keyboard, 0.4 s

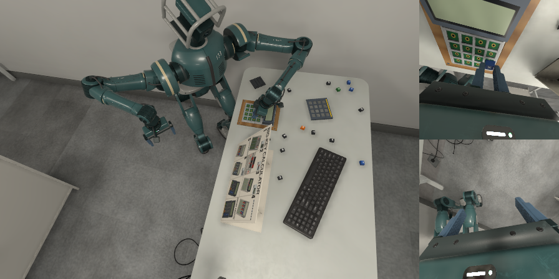R -345 947 515, 0 100 0, -87 0 -49, 110. L 122 1073 696, -36 93 10, -26 0 -97, 19. Base. Camera 1134, -11 88 46, 99 12 0

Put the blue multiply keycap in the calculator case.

L> f5 x3
